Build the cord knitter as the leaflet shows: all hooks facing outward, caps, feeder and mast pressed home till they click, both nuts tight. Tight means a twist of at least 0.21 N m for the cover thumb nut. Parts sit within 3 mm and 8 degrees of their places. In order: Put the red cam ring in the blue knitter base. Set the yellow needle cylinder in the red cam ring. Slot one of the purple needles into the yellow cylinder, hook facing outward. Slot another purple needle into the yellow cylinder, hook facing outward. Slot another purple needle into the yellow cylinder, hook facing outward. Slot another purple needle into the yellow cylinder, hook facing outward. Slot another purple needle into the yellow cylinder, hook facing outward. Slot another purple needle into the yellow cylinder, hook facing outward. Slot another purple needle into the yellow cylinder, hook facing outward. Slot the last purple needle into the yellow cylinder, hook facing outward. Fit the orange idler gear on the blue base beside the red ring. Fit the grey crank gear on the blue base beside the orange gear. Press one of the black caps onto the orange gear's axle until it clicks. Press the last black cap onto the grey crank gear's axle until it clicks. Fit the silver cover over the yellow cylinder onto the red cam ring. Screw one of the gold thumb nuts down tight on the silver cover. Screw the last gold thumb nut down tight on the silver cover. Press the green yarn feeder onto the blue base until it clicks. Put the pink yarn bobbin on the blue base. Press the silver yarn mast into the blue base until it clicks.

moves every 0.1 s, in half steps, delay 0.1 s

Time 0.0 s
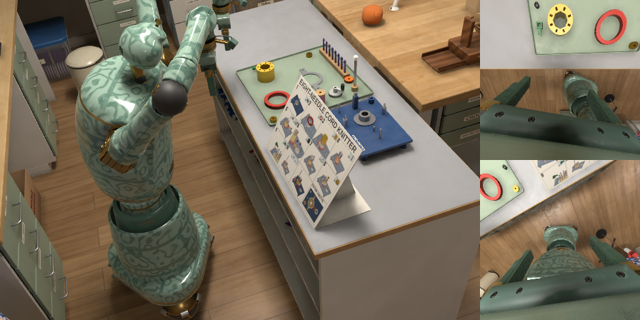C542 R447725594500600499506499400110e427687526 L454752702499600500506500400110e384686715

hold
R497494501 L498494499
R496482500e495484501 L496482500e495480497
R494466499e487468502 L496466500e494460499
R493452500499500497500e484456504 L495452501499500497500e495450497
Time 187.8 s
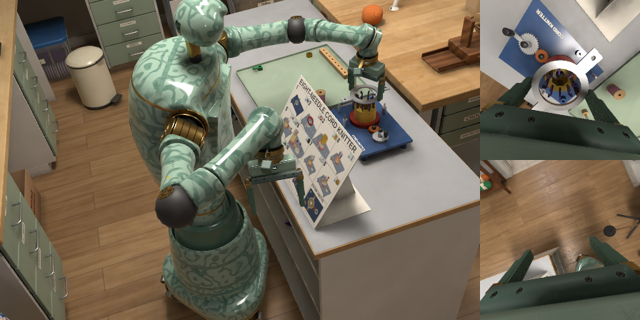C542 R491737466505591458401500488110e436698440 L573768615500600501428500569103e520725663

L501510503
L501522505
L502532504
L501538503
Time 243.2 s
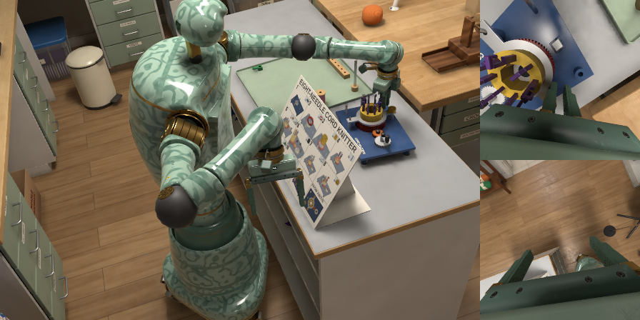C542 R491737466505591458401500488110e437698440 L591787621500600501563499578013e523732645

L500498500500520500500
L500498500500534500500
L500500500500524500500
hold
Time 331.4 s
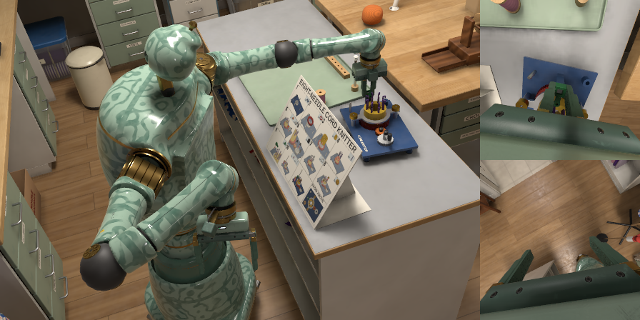C542 R460737424500591458400500500110e403698404 L578781631499600501599501513019e506730632

L500518500
L499524502499500502500
L499526502
L499526502
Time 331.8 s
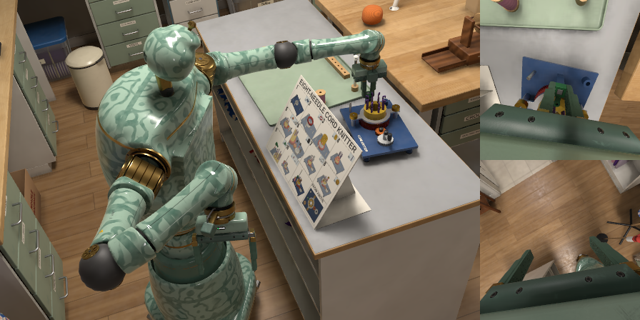C542 R460737424500591458400500500110e403698404 L578782631500600500599500513019e507730632

L499528502
hold
hold
L499520502
L499512502
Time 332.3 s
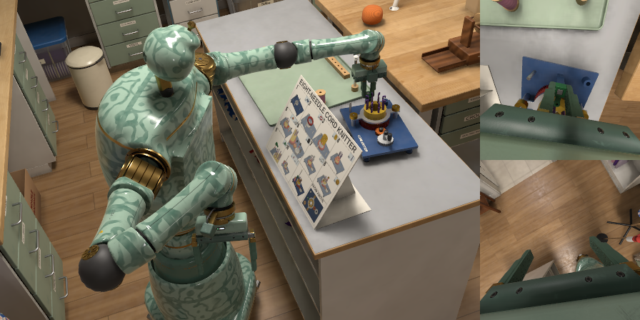C542 R460737424500591458400500500110e403698404 L578782631500600500599500513019e507730632

L499504502
L500496500
L500494500
hold
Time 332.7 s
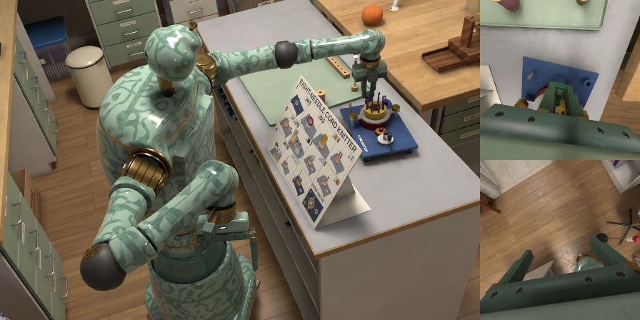C542 R460736424500591457400500500110e403698404 L578782631499600500599501513019e506730632

hold
L499494502500500500510
hold
hold
hold
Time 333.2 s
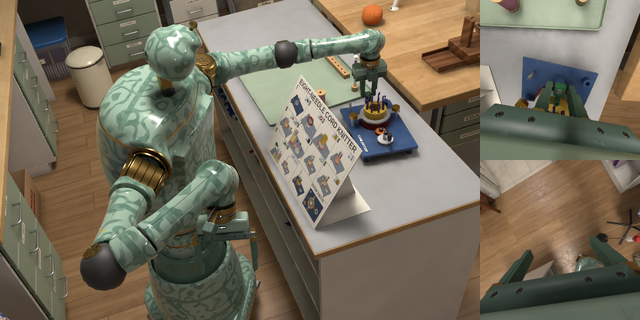C542 R460736424500591457400500500110e403698404 L578781631500600500599501513029e506729632

hold
hold
L498480499
L494462503500502500500
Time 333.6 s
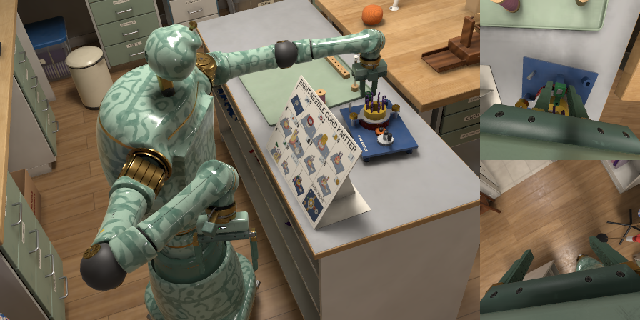C542 R460737424500591457400500500110e403698404 L578779631499600500599501513029e506729633

L477466516500514500500
L457480530500528500500
L439496545500546500500
L426506552500562500500
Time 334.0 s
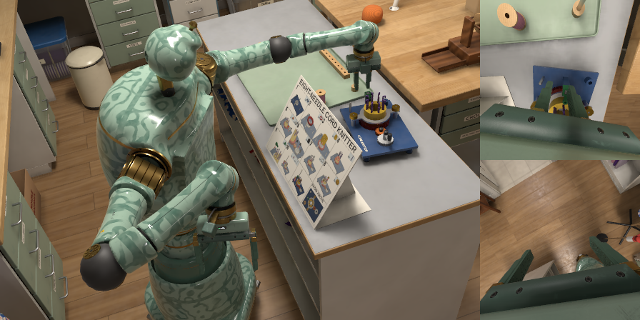C542 R460737424500591458400500500110e403698404 L570775637500600501600500491029e499729645

L426510552500570500500
L430514549499572502523
L430518549499574502500
L430522549500574500500
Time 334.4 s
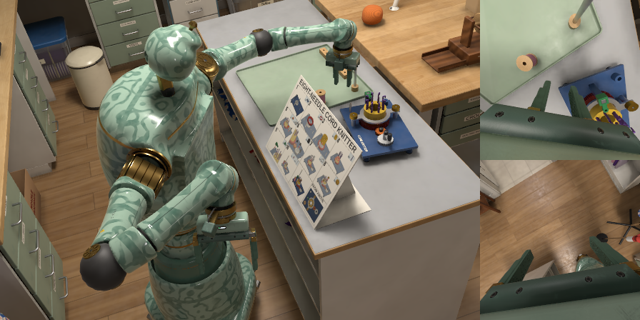C542 R460737424500591458400500500110e403698404 L554778648500600501581500441052e483729660

L429526551500568500500
L432530546499560502500
L449532535499542502500
L471528522500522500500
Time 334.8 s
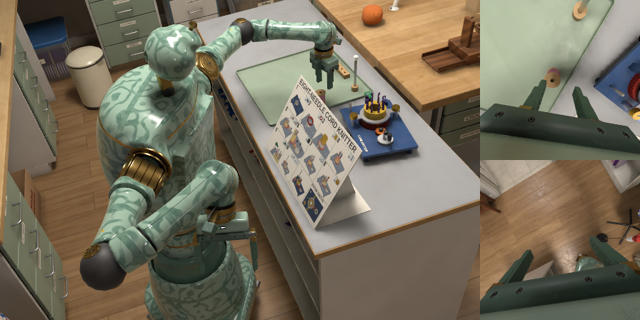C542 R460736424500591458400500500110e403698404 L541784658500600500548500412052e469722669

L485518510500510500500
hold
hold
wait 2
L498518499501500503500
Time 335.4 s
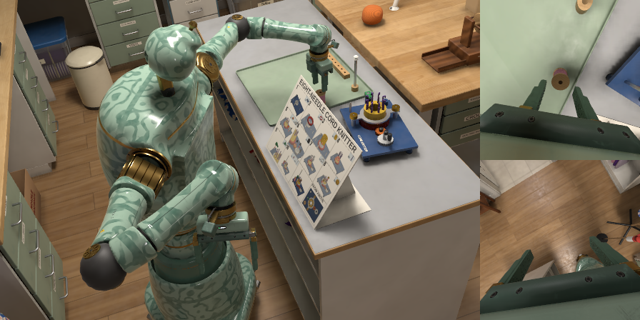C542 R460737424500591457400500500110e403698404 L539787659500600500544500410052e468720669

L498536499
L498544499
L498546499
L498548499
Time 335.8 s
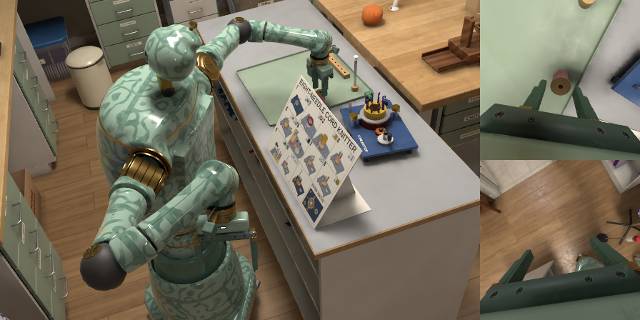C542 R460737424500591457400500500110e403698404 L538795659499600501544501410052e469724668

L500544500
L500536500
L499526502500500500500
L499512502
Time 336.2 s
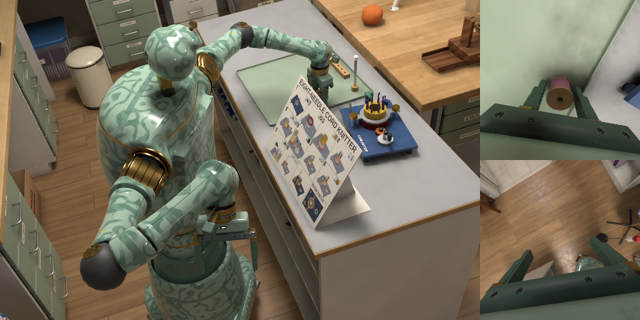C542 R460737424500591458400500500110e403698404 L538804659499600501544501410052e470728667

hold
hold
L500500500500500500478
hold
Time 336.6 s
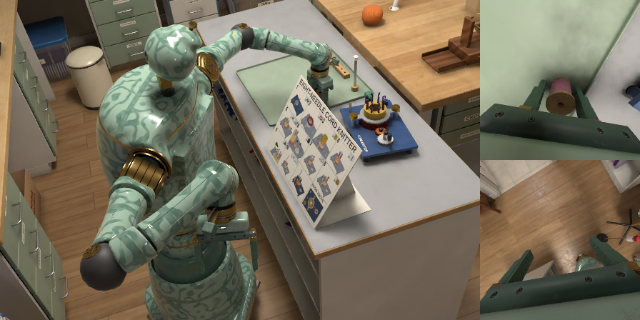C542 R460737424500591458400500500110e403698404 L538805659499600501544501410041e471728667

hold
hold
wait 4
L502478497
L507454488500502500500
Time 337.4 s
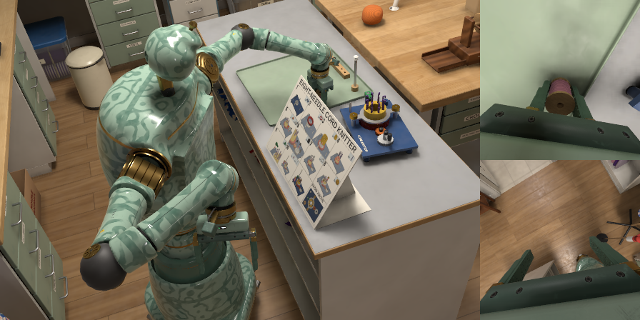C542 R460737424500591457400500500110e403698404 L539803659499600501544501410039e471728667

L525438466500508500500
L541434445500512500500
L555434430502514501500
L562436421502518501500
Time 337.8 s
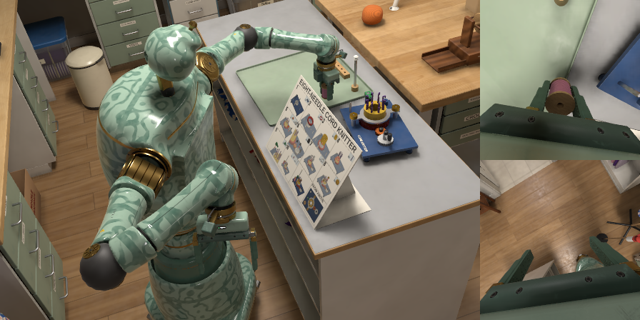C542 R460737424500590457400500500110e403698404 L547789648499600501536501407039e477730663

L564442417500518500500
L561450422500516500500
L548470438500510500500
L533492455500506500500
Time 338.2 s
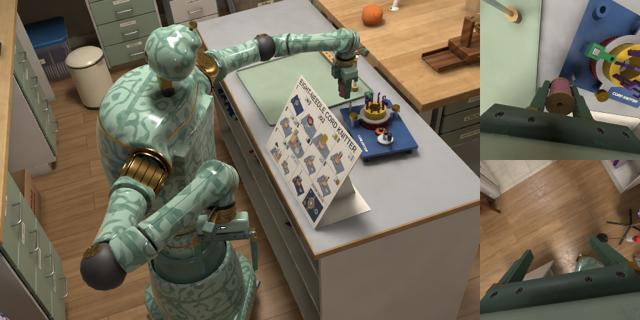C542 R460737424500590457400500500110e403698404 L560779631498600501525502403039e492734651

L518512478
L504522493
L500514500
L500504500
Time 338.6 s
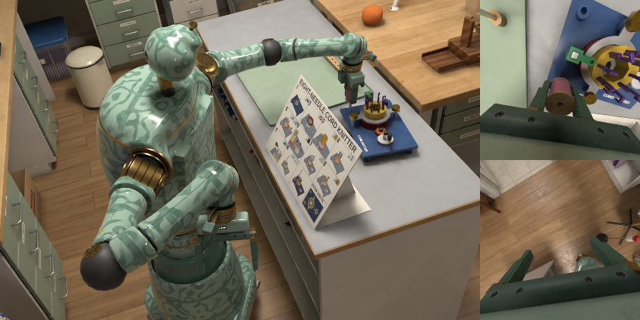C542 R460737424500591457400500500110e403698404 L562782628498600501524502403039e494735648

hold
hold
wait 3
L497504501501500498500
L495510501
